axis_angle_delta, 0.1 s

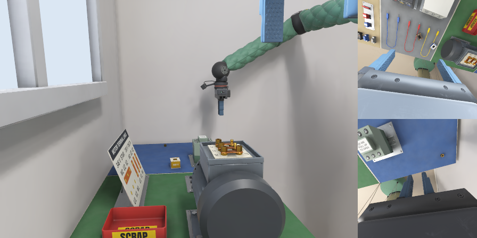R 516 -720 199, 0 1 -100, -12 -99 -1, 24. L 734 347 433, 0 0 -100, 0 -100 0, 110. Base. Camera 861 558 389, -10 -98 -16, -99 11 -3

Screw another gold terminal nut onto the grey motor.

right position: -1.1 -5.3 -3.2; rotation: -0.08 -0.09 0.99 3.5
left rotation: -0.73 -0.67 0.10 0.1
base: 0.0 0.0 0.0
